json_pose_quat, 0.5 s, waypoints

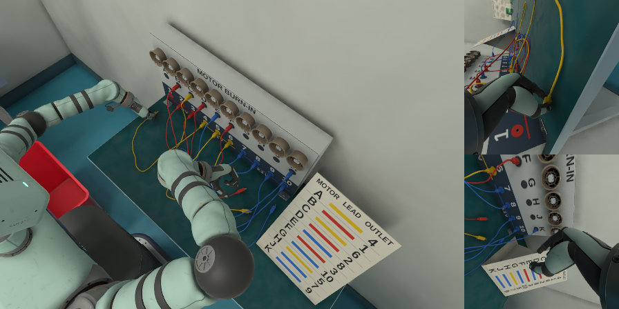R 464 -217 302, -2 -57 -82, 100 -3 0, 12, tips 13 22 104, 13 57 105, 6 36 62. L 580 319 14, 57 -2 -82, 4 100 0, 1, tips 13 -30 104, 16 -50 105, 5 -36 59. Base. Camera 234 -385 1075, 36 28 -89, 66 -75 4
{"right": {"position": [0.464, -0.217, 0.302], "rotation": [0.210, 0.686, 0.663, -0.214], "gripper": 0.012, "thumb": [0.013, 0.022, 0.104], "index": [0.013, 0.057, 0.105], "middle": [0.006, 0.036, 0.062]}, "left": {"position": [0.580, 0.319, 0.014], "rotation": [0.299, 0.018, 0.954, -0.004], "gripper": 0.001, "thumb": [0.013, -0.030, 0.104], "index": [0.016, -0.050, 0.105], "middle": [0.005, -0.036, 0.059]}, "base": [0.000, 0.000, 0.000]}

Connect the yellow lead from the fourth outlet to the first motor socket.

{"right": {"thumb": [0.012, 0.022, 0.104], "middle": [0.006, 0.037, 0.062]}, "left": {"position": [0.583, 0.318, 0.093], "rotation": [0.301, 0.011, 0.954, -0.016], "gripper": 0.000, "thumb": [0.015, -0.051, 0.095], "index": [0.017, -0.028, 0.095], "middle": [0.005, -0.037, 0.055]}}
